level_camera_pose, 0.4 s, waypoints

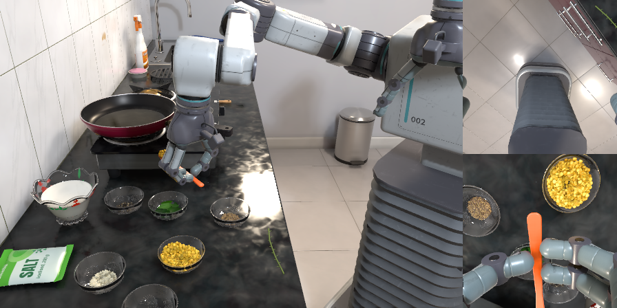R -80 398 660, -9 99 7, -73 -2 -69, 5, tips 0 -14 130, 12 8 131, -12 8 130. L 300 231 554, 0 100 0, -72 0 69, 126, tips 0 75 145, 12 -74 147, -12 -74 147. Camera 563, 0 46 89, 100 -1 0
R480600415491599507427498431005t500500500i500500500m500500500 L575558388500600500428500569126t500500500i500500500m500500500

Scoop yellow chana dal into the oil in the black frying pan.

R470596436492599507419498442001t500507495i500494497m500494496
